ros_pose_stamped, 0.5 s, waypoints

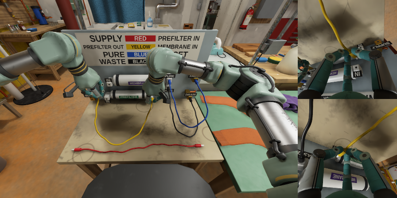R 527 -7 149, 24 12 -96, -5 99 11, 4, tips 0 -21 145, 4 1 146, -5 2 147. L 517 229 189, 23 -11 -97, -5 99 -13, 4, tips 0 20 145, 4 -1 146, -5 -3 147. Base. Head 0 41. Camera 110 1 527, 75 0 -66, 0 -100 0
right_pose: {position: {x: 0.5271, y: -0.0068, z: 0.1487}, orientation: {x: -0.019, y: 0.990, z: 0.060, w: 0.124}}
right_gripper: {position: 0.0044}
right_thumb: {thumb_x: 0.0000, thumb_y: -0.0205, thumb_z: 0.1452}
right_index: {index_x: 0.0041, index_y: 0.0013, index_z: 0.1458}
right_middle: {middle_x: -0.0054, middle_y: 0.0019, middle_z: 0.1470}
left_pose: {position: {x: 0.5167, y: 0.2292, z: 0.1891}, orientation: {x: -0.033, y: 0.991, z: -0.060, w: 0.114}}
left_gripper: {position: 0.0041}
left_thumb: {thumb_x: 0.0000, thumb_y: 0.0200, thumb_z: 0.1451}
left_index: {index_x: 0.0038, index_y: -0.0010, index_z: 0.1459}
left_middle: {middle_x: -0.0054, middle_y: -0.0028, middle_z: 0.1475}
base: {forward: 0.0000, left: 0.0000, turn_left: 0.000}
head: {pan: -0.001, tilt: 0.720}

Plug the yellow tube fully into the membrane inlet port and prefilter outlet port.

right_pose: {position: {x: 0.5654, y: -0.0055, z: 0.0841}, orientation: {x: -0.077, y: 0.986, z: 0.073, w: 0.125}}
right_gripper: {position: 0.0404}
right_thumb: {thumb_x: 0.0000, thumb_y: 0.0093, thumb_z: 0.1270}
right_index: {index_x: -0.0323, index_y: -0.0185, index_z: 0.1076}
right_middle: {middle_x: 0.0331, middle_y: -0.0190, middle_z: 0.1062}
left_pose: {position: {x: 0.5581, y: 0.2157, z: 0.1799}, orientation: {x: 0.035, y: 0.990, z: -0.077, w: 0.111}}
left_gripper: {position: 0.0410}
left_thumb: {thumb_x: 0.0000, thumb_y: -0.0096, thumb_z: 0.1269}
left_index: {index_x: -0.0325, index_y: 0.0187, index_z: 0.1073}
left_middle: {middle_x: 0.0332, middle_y: 0.0191, middle_z: 0.1057}
base: {forward: -0.0001, left: 0.0000, turn_left: 0.000}
head: {pan: 0.000, tilt: 0.720}
